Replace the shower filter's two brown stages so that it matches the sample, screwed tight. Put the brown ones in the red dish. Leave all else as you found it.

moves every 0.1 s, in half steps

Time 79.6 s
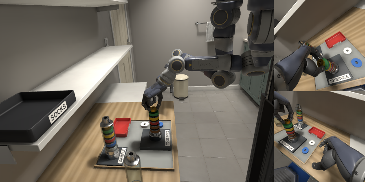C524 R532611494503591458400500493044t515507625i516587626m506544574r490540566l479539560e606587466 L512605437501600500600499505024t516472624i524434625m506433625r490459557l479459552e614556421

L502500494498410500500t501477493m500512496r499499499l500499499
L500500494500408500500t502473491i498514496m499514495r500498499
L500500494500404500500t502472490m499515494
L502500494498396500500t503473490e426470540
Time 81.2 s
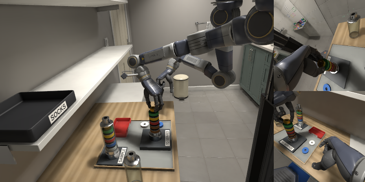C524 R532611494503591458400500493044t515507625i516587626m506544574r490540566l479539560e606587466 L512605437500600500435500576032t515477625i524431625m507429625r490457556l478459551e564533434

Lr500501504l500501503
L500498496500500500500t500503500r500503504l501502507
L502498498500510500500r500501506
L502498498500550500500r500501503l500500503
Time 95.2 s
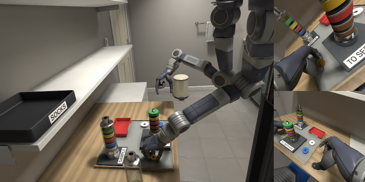C524 R532611494503591458400500493044t515507625i516587626m506544574r490540566l479539560e606587466 L507650404500600500595500470023t513471624i525434625m507433625r490457556l478458551e601573409

hold
hold
L502500498500502500500t503484495i499508498m499508498
L502500498500504500500t500497500i500502500m500501500
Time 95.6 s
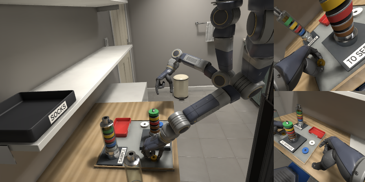C524 R532611494503591458400500493044t515507625i516587626m506544574r490540566l479539560e606587466 L507650404500600500595500469024t514472624i524433625m506433625r490457556l478458551e601573408

L502500498500504500500t499501500i500499500m500499500
Lt499502500i500498500m501497500
L500494498500502500500t500503500i500496500m500496500
L500482498502500500500t500499500i500500499m500500499
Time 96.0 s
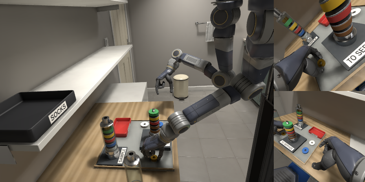C524 R532611494503591458400500493044t515507625i516587626m506544574r490540566l479539560e606587466 L507649404500600500594500467031t513475624i524430625m507429625r490457556l478458551e602573408

L502450498506496500500t500508500i500493500m500494500r500501502l500501501
L502422498508492498500t501515500i500485500m500486500r500502504l501502503
L502406498510488498500t501521500i500481501m500481501r500504505l501502506
L502400498510488498500t502515500m499487500r500502506l500501503
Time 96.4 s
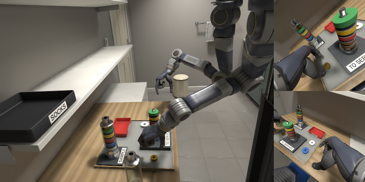C524 R532611494503591458400500493044t515507625i516587626m506544574r490540566l479539560e606587466 L507632404501600507596501474062t514491625i524414626m507414625r490460560l478460555e603569413

L502400496510488496500r500500504l500500502
L500402496510488496500i499499500r500499503l500500502
L502408502512488496500r500500502
L504420512514490496500r500500502
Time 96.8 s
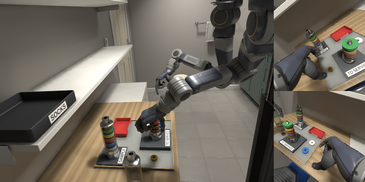C524 R532611494503591458400500493044t515507625i516587626m506544574r490540566l479539560e606587466 L507611405502599515599500483070t515496624i524411626m506411625r490460564l478460557e601562421

L506440532516492496500r500500502l500500502e494462532
L508462552518494498500e506460530
L512486572520498498500
L516502582522500496500l501501501
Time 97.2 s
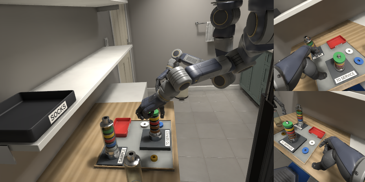C524 R532611494503591458400500493044t515507625i516587626m506544574r490540566l479539560e606588466 L509604419504596529599500486070t515496624i523411626m506411625r490460566l478460559e602554427

L512506568518500496500
L508506548512500498500
L506502524508500500500
hold
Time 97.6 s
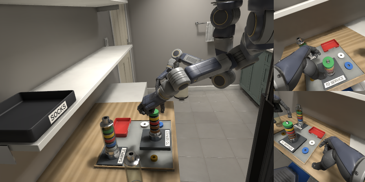C524 R532611494503591458400500493044t515507625i516587626m506544574r490540566l479539560e606587466 L510605429505593537599500486070t515496624i523411626m506411625r490460566l479461560e605551428

hold
hold
Le506522482
L500500498e514550460
L502500498e516560450
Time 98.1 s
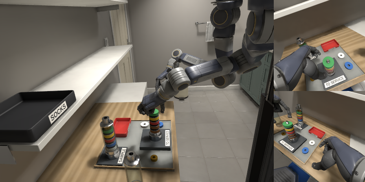C524 R532611494503591458400500493044t515507625i516587626m506544574r490540566l479539560e606587466 L510605428505593537599500486070t515496624i523411626m506411625r490460566l479461560e607556424

Le514558446
Le508556442
Le504554438
Le500552434
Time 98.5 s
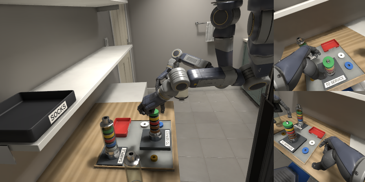C524 R532611494503591458400500493044t515507625i516587626m506544574r490540566l479539560e606587466 L510605428505593537599500486070t515496624i523411626m506411625r490460566l479461560e609568411

Le494548434
L502500498e492538442
Le494520468
hold
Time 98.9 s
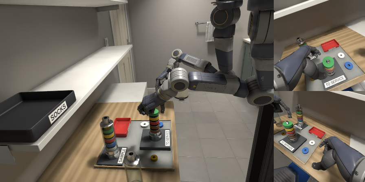C524 R532611494503591458400500493044t515507625i516587626m506544574r490540566l479539560e606587466 L510605428505593537599500486070t515496624i523411626m506411625r490460566l479461560e609576400

hold
L502506502
L502516506e504492508
L504530512e510482524
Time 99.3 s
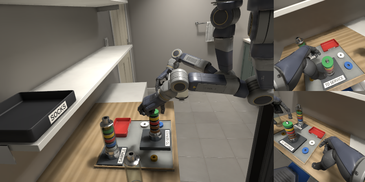C524 R532611494503591458400500493044t515507625i516587626m506544574r490540566l479539560e606587466 L510607429505593537599500486070t515496624i523411626m506411625r490460566l479461560e609576400

L504542516e512478532
L504548520e510474538
L504548520e506468542
L504540516e502470538
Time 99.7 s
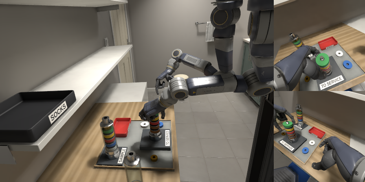C524 R532611494503591458400500493044t515507625i516587626m506544574r490540566l479539560e606587466 L511617434505593537599500486070t515496624i523411626m506411625r490460566l479461560e611570408

L504530512t500496500i500502500m500504500e498476530
L504520506t500488500i500510500m500512500e498482522
L502512502t500488500m500512500e498488516
L502506500t500489500i500510500m500512500
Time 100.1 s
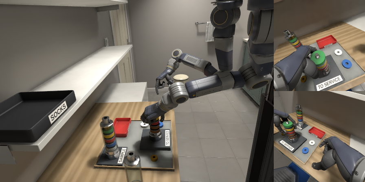C524 R532611494503591458400500493044t515507625i516587626m506544574r490540566l479539560e606587466 L511622436505593537599500486057t515489624i523417626m506418625r490460566l479461560e611566414

Lt500491500m500505500
Lt500502500i500505500m500505500
Lt500496499i500504499m500503499
Lt501480496i499510498m500511497r500500498l500500498
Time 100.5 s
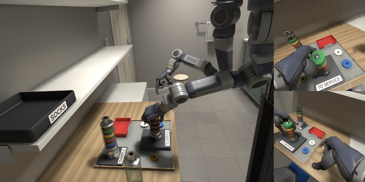C524 R532611494503591458400500493044t515507625i516587626m506544574r490540566l479539560e606587466 L511623436505593537599500486044t515484624i523425625m506425625r490460566l479461560e611566414

Lt503464489i499516496m500516494r500500497
Lt504460486i498518495m500519493l501500497
Lt504460487i498521495m499521493r500500497l501499497
Lt503463488i498520495m499521493r500500497
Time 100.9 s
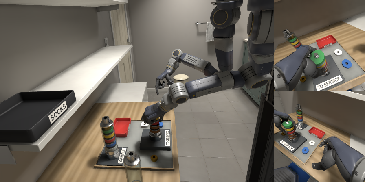C524 R532611494503591458400500493044t515507625i516587626m506544574r490540566l479539560e606587466 L511623436505593537599500486041t515481624i524426625m506426625r490460562l479460556e611566414

Lt503468490i498517496m499519494r500500497l500500498
Lt502475493i499512497m500514496r500500497l500500498
Lt501483497i499508499m500509498l500500498
Lt501486498i499506499m501508498r500499497l500499498
L500496500t501488498i499505499m500507498l500499498
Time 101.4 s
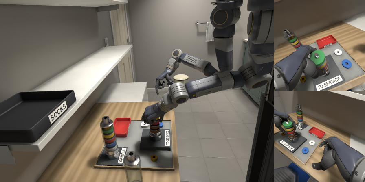C524 R532611494503591458400500493044t515507625i516587626m506544574r490540566l479539560e606587466 L511623436505593537599500486042t515483624i524426625m506426625r490460559l479460553e611566414

Lt501488498r500499498l500499498
L502498498t501485498i499506499m500508498
Lt501480496i499509498m500510497r499499499l500499499
Lt502474494i499512498m500513496
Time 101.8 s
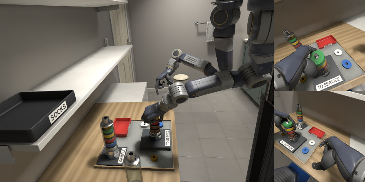C524 R532611494503591458400500493044t515507625i516587626m506544574r490540566l479539560e606587466 L511623436505593537599500486042t515483624i523426625m506426625r490459557l478459551e611565414

L502494498t502469492i499515497m500516495r499499499
L502486498r500499499e498486514
L502470498t502473494i498512498m500514496e496470532
L502452498t502480496i499508498m499510497r500499499e496466536
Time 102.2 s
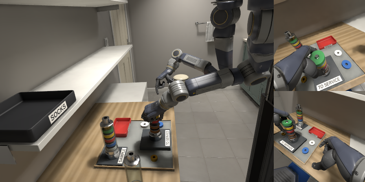C524 R532611494503591458400500493044t515507625i516587626m506544574r490540566l479539560e606587466 L511621436505593537599500486041t515483624i524427625m507426625r490458556l478458551e611562417

L500438498
L500434498
L502434496t502479496m500511497
L502438496t502477495i498510498m500512496
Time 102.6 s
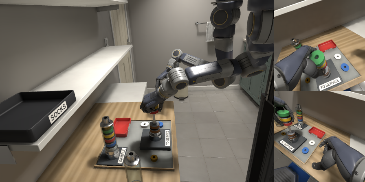C524 R532611494503591458400500493044t515507625i516587626m506544574r490540566l479539560e606588466 L511606436505593537599500486042t515483624i524427625m506426625r490457556l478458551e610556423

L502448498t502476494i498511498m500513496
L502460498
R498500492 L502470496t502475494
R494502480500502500500 L502478492i499512498
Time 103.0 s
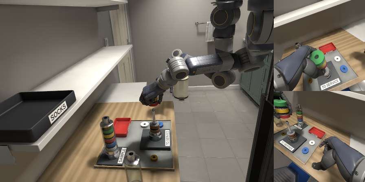C524 R532611494503591458400500493044t515507625i516587626m506544574r490540566l479539560e606588466 L511596436505593537599500486041t515482624i523427625m506426625r490457556l478458551e610553425

R488504462500504500500 L502486474
R480508440500506500500 L504496446e488512496
R472510424500510500500 L504504426t502476495i499511498
R468512414500512502500 L506508416
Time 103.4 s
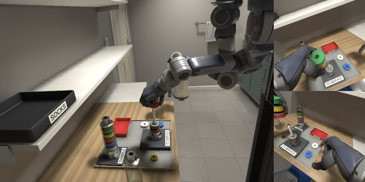C524 R527613482501591458400500498044t515507625i516587626m506544574r490540566l479539560e612587462 L512595426505593537599500486041t515482624i524427626m506426625r490457556l478458551e608556424

R466514410500512502500 L506510412t502477495m500512496
R464514408500512500500 L506512412t502478496i498510498
R464514408500512500500 L504510424t502479496
R464514408500512500500 L504506442i499509498m500511497
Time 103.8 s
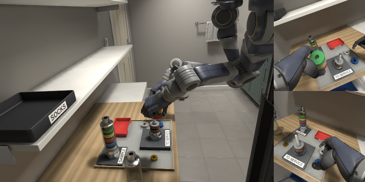C524 R519617462497591458400500507044t515507625i516587626m506544574r490540566l479539560e619585461 L512598408505593537599500486042t515483624i523427625m506426625r490457556l478458551e602564419

R468512420500512502500 L504502464
R478508440500508502500 L504500484
R488504464500504502500
R496500486
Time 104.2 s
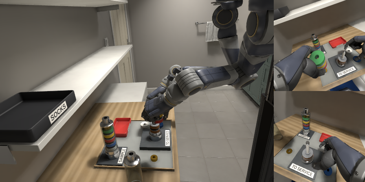C524 R513619449495591458401500513044t515507625i516587626m506544574r490540566l479539560e619586464 L513598403505593537599500486042t515483624i524427625m506426625r490457556l478458551e599566418

R502500498500502500500
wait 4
R502500500 L502500500
hold
hold
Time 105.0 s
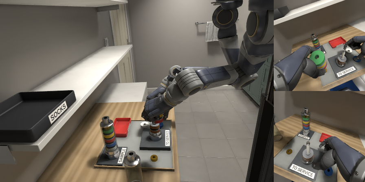C524 R513619448494591458401500514044t515507625i516587626m506544574r490540566l479539560e619586464 L513599403505593537599500486042t515483624i524427625m506426625r490457556l478458551e600566418

hold
R502504496
R500508490
R500516480
R498524474
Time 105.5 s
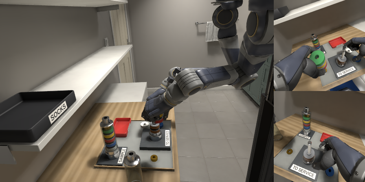C524 R513621446494591458401500514044t515507625i516587626m506544574r490540566l479539560e619586464 L513598403505593537599500486042t515483624i524427625m506426625r490457556l478458551e600566418

R496530470
R496530468
R498524470
R500516478t500503500i500496500 Lt503478495
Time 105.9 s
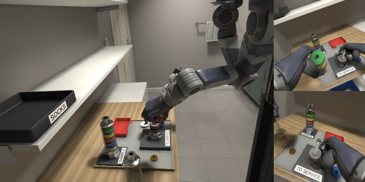C524 R511628439494591458401500514044t515507625i516587626m506544574r490540566l479539560e618586466 L513599403505593537599500486042t515483624i524427625m506426625r490457556l478458551e600566418

R500508486t500511500i500489500
R500504490i500489500
Rt500510500i500489500 Lt502477495i498511498m499512496
Rt500508500i500495500 Lt501476495m499513496
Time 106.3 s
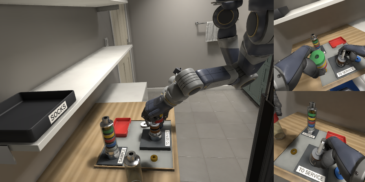C524 R511629437494591458401500514030t515516625i515577626m506544574r490540566l479539560e618586466 L513598403505593537599500486041t517483624i524427625m506426625r490457556l478458551e600566418

Rt500505499i500492499r500500499
Rt501520495i502477494m500500497r500500497l500500498
Rt503534489i504464487l501500497
Rt504539487i505462485m500500497r500500497
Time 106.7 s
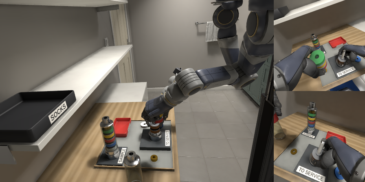C524 R511629437494591458401500514027t515517624i515575625m506544573r490540564l478539559e618586466 L513599403505593537599500486041t516482624i523426625m505426625r490457556l478458551e600566418

Rt503541485i507460484m500500497r500500497l501501497
Rt503541486i507460484m500500497r500500497
Rm500500497r500500497l500500498
Rm500500497r500500497l500500498
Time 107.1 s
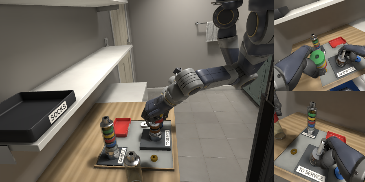C524 R511629437494591458401500514026t514518624i517575625m506544568r490540561l479540555e618586466 L513598403505593537599500486041t516482624i523426625m505426625r490457556l478458551e600566418

Rt505537487i504461485m500500497l500500498
R502492500t505536489i504463487m500500497r500501497l500501498 Lt500476495
R502482500t505534490i504465488m500500497l500501498
R502462500t502533490i506466489
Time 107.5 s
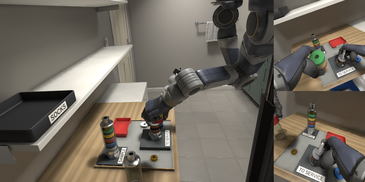C524 R511627437494591458401500514026t516518624i515574625m506544565r490541557l479541552e618586466 L513599403505593537599500486041t515482624i523427625m505426625r490457556l478458551e600566418

R502440500t501524494i504474493m500501498r499501499l500501498 L502498500
R502426498t502518496i496480495m500501498
R502422498t504520496i500479495r500501499l500501499
R502422500t504524495i502476494r500502499
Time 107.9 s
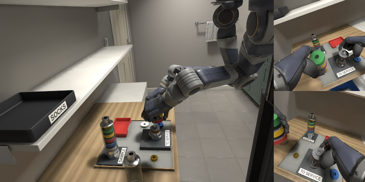C524 R511613437494591458401500514028t515517624i515575625m506545562r490541556l478542551e615587467 L513598403505593537599500486041t515483624i523427625m505426625r490457556l478458551e600566418

R502424500t503529493i504471492
R504434498t503536489i505465488m500500501
R502452498t503540486i505461484
R502466500t504541485i499460483
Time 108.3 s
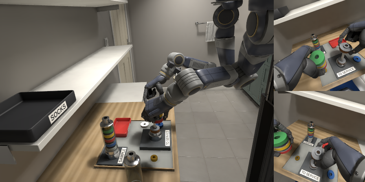C524 R511599437494591458401500514025t511519624i528572626m506545563r490543556l478542550e609587470 L513598403505593537599500486041t515483624i523427625m505426625r490457556l478458551e600566418

R500474500t510540486
R486484512t512540486
R470496528t510538487i502462485
R456516540502504500500t507536489i502465487
